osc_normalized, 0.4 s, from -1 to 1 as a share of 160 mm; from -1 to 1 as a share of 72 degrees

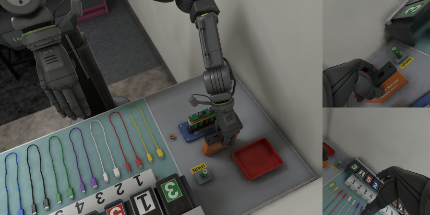R 468 75 379, 0 0 -100, 100 0 0, 81, tips 13 -10 103, 18 89 104, 3 90 105, -11 90 102, -24 88 86. L 587 406 83, 0 0 -100, -100 -1 0, 24, tips 13 -19 104, 20 -56 105, 6 -56 105, -8 -36 47, -18 -35 43. Base. Camera 805 147 774, -50 16 -85, 39 92 -6

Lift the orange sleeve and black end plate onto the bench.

[0.000, 0.000, 0.000, 0.000, 0.000, 0.000, -1.00, 0.000, 0.000, 0.000, 0.000, 0.000, 0.000, 0.000, 0.000, 0.000, 0.000, 0.000, 0.000, 0.000, 0.000, 0.000, 0.000, 0.000, 0.000, 0.000, 0.000, 0.000, 0.23, -0.001, 0.050, 0.004, 0.001, -0.039, 0.004, 0.000, -0.045, 0.005, 0.000, 0.007, 0.002, 0.000, 0.000, 0.000, 0.000, 0.000, 0.000]
